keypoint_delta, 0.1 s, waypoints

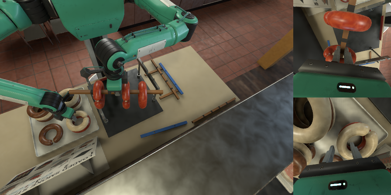R -381 801 285, 0 100 0, 96 0 -27, 50. L -84 522 308, -1 100 0, -6 0 100, 13. Base. Camera 864, 6 88 48, 100 -7 0

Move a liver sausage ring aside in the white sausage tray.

R501509500500500502500500501 L499498500501499487500499513 B500500500
